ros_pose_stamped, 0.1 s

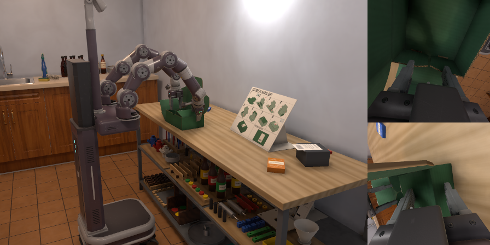R 528 -127 89, 29 63 -72, -2 -75 -66, 65. L 507 107 90, 1 0 -100, -100 -4 -1, 61. Base. Camera -479 -1796 602, 46 84 -28, 88 -48 -1
right_pose: {position: {x: 0.5282, y: -0.1266, z: 0.0887}, orientation: {x: -0.925, y: 0.059, z: -0.135, w: 0.349}}
right_gripper: {position: 0.0651}
left_pose: {position: {x: 0.5067, y: 0.1073, z: 0.0903}, orientation: {x: -0.720, y: 0.693, z: -0.004, w: 0.007}}
left_gripper: {position: 0.0615}
base: {forward: 0.0000, left: 0.0000, turn_left: 0.000}

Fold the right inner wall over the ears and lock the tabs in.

right_pose: {position: {x: 0.5294, y: -0.1235, z: 0.0848}, orientation: {x: -0.946, y: 0.047, z: -0.126, w: 0.296}}
right_gripper: {position: 0.0648}
left_pose: {position: {x: 0.5070, y: 0.1069, z: 0.0805}, orientation: {x: -0.722, y: 0.692, z: -0.006, w: 0.009}}
left_gripper: {position: 0.0609}
